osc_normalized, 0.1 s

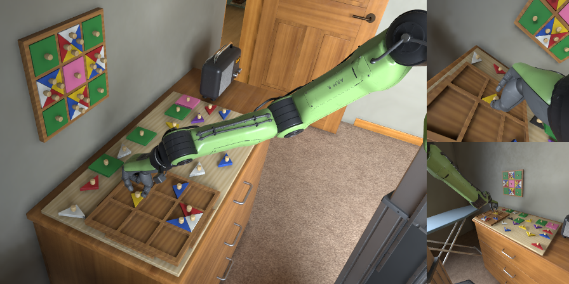R 492 -510 71, 1 -4 -100, 50 -87 4, 14, tips 14 27 125, 15 67 126, 7 43 73, -10 40 65. Base. Camera 793 136 802, -51 -61 -61, -82 57 11

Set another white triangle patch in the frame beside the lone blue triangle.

[0.070, 0.120, 0.001, 0.006, 0.020, 0.106, 0.73, 0.000, 0.000, 0.000, 0.000, 0.000, 0.000, 0.000, 0.000, 0.000, 0.000, 0.000, 0.000, 0.000, 0.000, 0.000]
